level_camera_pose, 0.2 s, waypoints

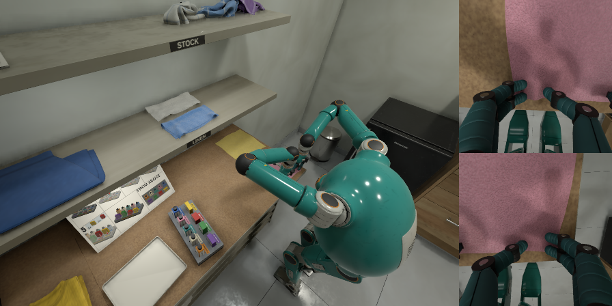R 448 931 826, 1 100 1, 71 -1 70, 27, tips 0 -21 144, 12 23 146, -12 22 146. L 341 931 723, 0 100 0, 71 0 71, 25, tips 0 21 144, 12 -21 145, -12 -21 146. Base. Camera 949, 3 70 71, 100 -5 0
R612733457501600501571499570027t500500500i500500500m500500500 L585733431500600500571500571025t500500500i500500500m500500500 B500500500

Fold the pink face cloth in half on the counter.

R612733456501600500571499570021t500503500i500496500m500497500 L585733431500600500571500571019t500498499i500503500m500502500
